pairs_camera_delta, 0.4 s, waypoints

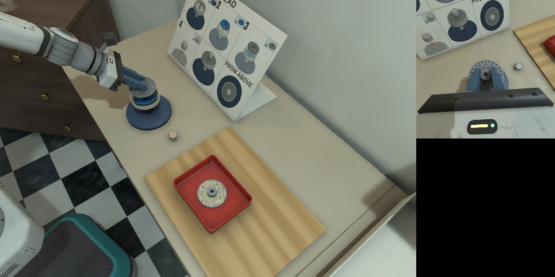R -195 -164 792, 67 22 70, 29 80 -53, 23. Camera 709, 1 -55 -83

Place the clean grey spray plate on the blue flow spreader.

position x=-1 y=+6 z=+9 grip=-23
